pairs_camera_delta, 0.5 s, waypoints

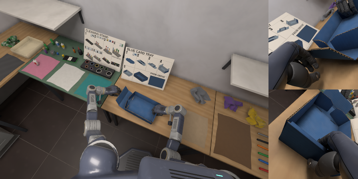R 182 207 1034, -10 49 87, -90 -41 13, 4, tips 16 42 122, 21 61 124, 4 60 124, -12 60 121, -27 60 109. L -137 47 1073, 39 35 85, -88 42 23, 6, tips 15 -36 124, 21 -57 125, 4 -57 125, -12 -58 122, -27 -59 109. Base. Camera 1004, 5 -50 -86

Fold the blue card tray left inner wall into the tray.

R: position x=+2 y=+6 z=+7 rotation rx=-0.2 ry=+0.6 rz=-0.6 grip=-4 thumb thumb_x=+2 thumb_y=+22 thumb_z=-12 index index_x=-1 index_y=-14 index_z=-5 middle middle_x=+0 middle_y=-7 middle_z=-3 ring ring_x=+0 ring_y=-2 ring_z=-1 little little_x=+0 little_y=+1 little_z=+0 | L: position x=+26 y=+14 z=+2 rotation rx=+0.4 ry=+1.5 rz=+1.0 grip=-1 thumb thumb_x=+0 thumb_y=+0 thumb_z=+0 index index_x=+0 index_y=+0 index_z=+0 middle middle_x=+0 middle_y=+1 middle_z=+0 ring ring_x=+0 ring_y=+1 ring_z=+0 little little_x=+0 little_y=+0 little_z=-1 | base forward=+0 left=+0 turn_left=+0.0
